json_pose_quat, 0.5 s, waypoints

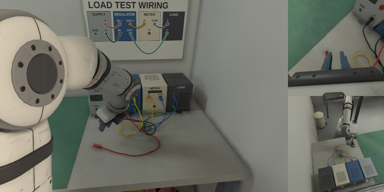R 521 153 79, 13 48 -87, 97 -26 0, 22. Base. Camera 54 -167 480, 84 30 -45, 34 -94 1
{"arm": {"position": [0.521, 0.153, 0.079], "rotation": [0.157, -0.767, -0.587, -0.207], "gripper": 0.022}, "base": [0.000, 0.000, 0.000]}

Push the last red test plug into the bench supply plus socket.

{"arm": {"position": [0.483, 0.154, 0.055], "rotation": [0.176, -0.703, -0.664, -0.185]}}
